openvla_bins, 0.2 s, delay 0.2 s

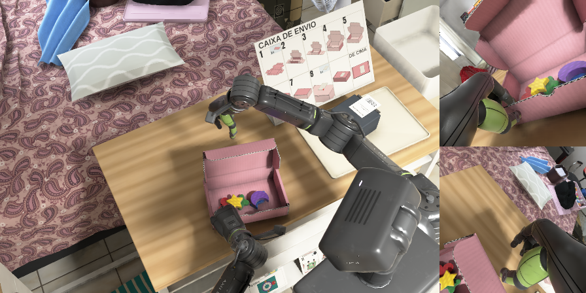R 16 -47 1381, 17 67 73, -63 -49 60, 25, tips 15 19 124, 15 75 126, 6 43 74, -10 40 66, -21 39 59. L 22 217 1437, -13 25 96, 44 88 -17, 0, tips 15 -38 123, 18 -50 125, 7 -45 63, -10 -43 56, -22 -42 51. Base. Camera 1347, -5 -58 -81

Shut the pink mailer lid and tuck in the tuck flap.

128 128 128 128 128 128 68 128 128 128 128 128 128 128 128 128 128 128 128 128 128 128 134 125 130 126 113 107 1 128 128 128 128 128 128 128 128 128 128 128 128 128 128 128 128 128 128
